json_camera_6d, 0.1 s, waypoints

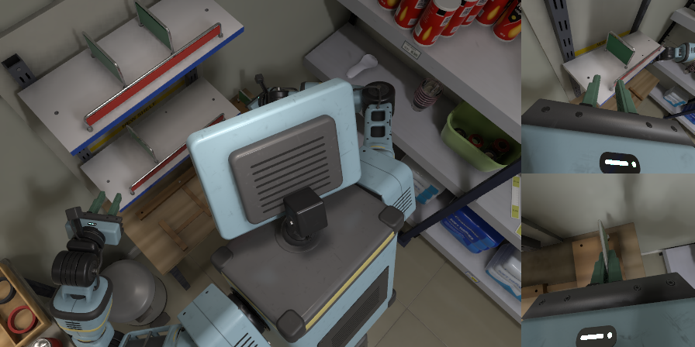R -40 -259 1544, -48 -13 87, 71 -64 30, 4. L -364 60 1017, 7 -65 76, 99 13 2, 28. Base. Camera 1417, 6 -38 -92
{"right": {"position": [-0.040, -0.259, 1.544], "rotation": [-0.514, -0.758, -0.401, 0.708, -0.639, 0.300], "gripper": 0.004}, "left": {"position": [-0.364, 0.060, 1.017], "rotation": [0.113, -0.751, -0.650, 0.991, 0.128, 0.024], "gripper": 0.028}, "base": [0.000, 0.000, 0.000]}

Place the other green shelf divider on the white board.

{"right": {"position": [-0.032, -0.292, 1.421], "rotation": [-0.516, -0.757, -0.401, 0.708, -0.640, 0.297], "gripper": 0.000}, "left": {"position": [-0.363, 0.060, 1.017], "rotation": [0.113, -0.751, -0.650, 0.991, 0.128, 0.025], "gripper": 0.028}, "base": [0.000, 0.000, 0.000]}
